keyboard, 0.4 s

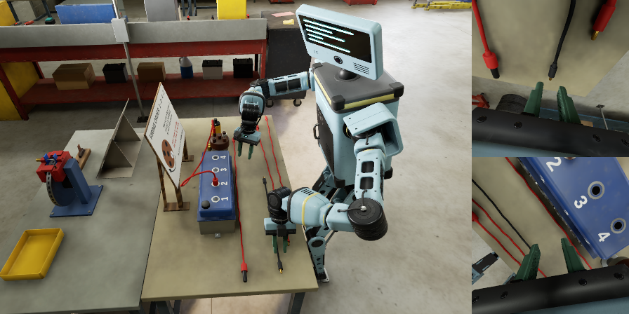R 28 871 1061, -11 98 -16, -93 -5 37, 37. L 152 997 652, 2 91 -42, 100 -1 4, 25. Base. Camera 1083, -1 64 77, 100 1 0

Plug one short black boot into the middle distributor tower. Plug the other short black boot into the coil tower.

R> d32 f50 w5 i13 q8 l3
